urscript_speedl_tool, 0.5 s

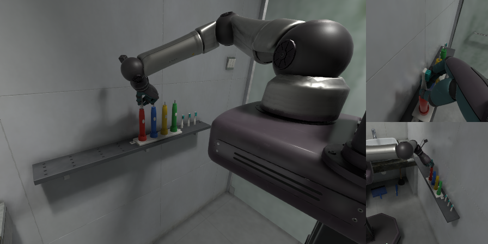R -172 214 759, -40 82 41, 68 -4 73, 6, tips 15 35 124, 24 56 126, 7 56 125, -10 43 56, -22 42 51. Base. Camera 415, 2 37 93, 100 -6 0

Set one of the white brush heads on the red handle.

speedl(in_tool([-0.009, 0.001, -0.019, 0.00, 0.00, 0.00]), a=5)
rq_move(212)
set_thumb([-0.002, -0.028, 0.005])
set_index([0.004, 0.024, 0.005])
set_middle([0.001, 0.016, 0.003])
set_ring([0.000, 0.000, 0.000])
set_little([0.000, 0.000, 0.000])
set_base([0.000, 0.000, 0.000])
